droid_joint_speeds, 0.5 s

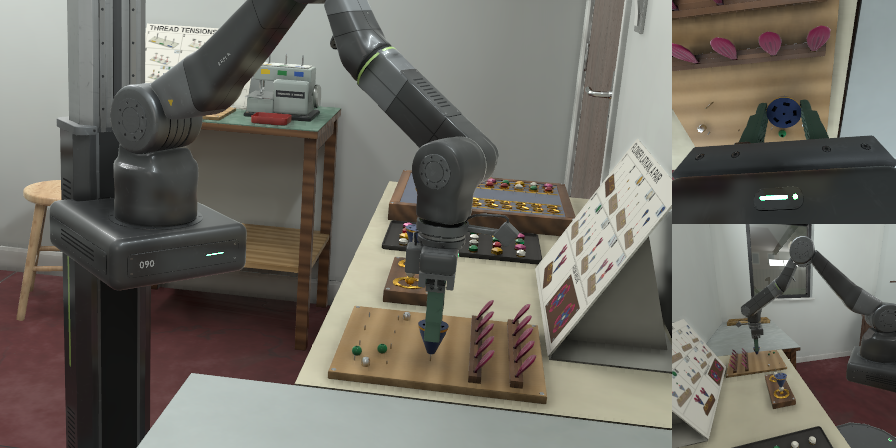R joints -18 58 65 0 56 -27, 666 124 52, 0 0 -100, 70 -71 0, 40. Torso joints 462. Base. Camera 1569 -739 538, -77 58 -27, 59 81 6

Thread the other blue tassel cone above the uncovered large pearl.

[-0.27, -0.41, 0.40, 0.00, 0.01, 0.26, 0.69, 0.000, 0.000, 0.000, 0.000]
